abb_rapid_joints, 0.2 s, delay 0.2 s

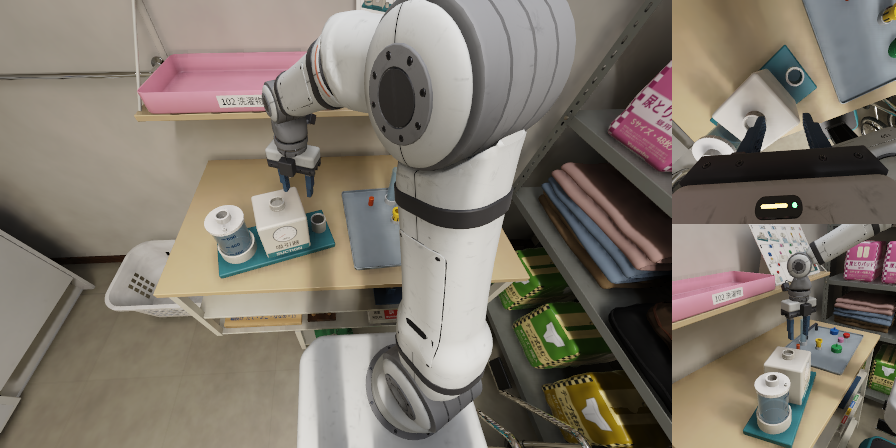R joints -27 13 107 1 59 47, 477 218 991, 0 1 -100, -34 -94 -1, 53. Torso joints 418. Camera -1 146 1443, 62 -3 -78, -5 -100 0
MoveAbsJ [-27.4,13.5,106.8,0.6,59.2,47.1], vmax, fine, tool0;
g_MoveTo 52.5;
Set_torso [418.1];

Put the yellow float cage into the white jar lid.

MoveAbsJ [-15.2,12.7,111.6,0.2,55.5,34.6], vmax, fine, tool0;
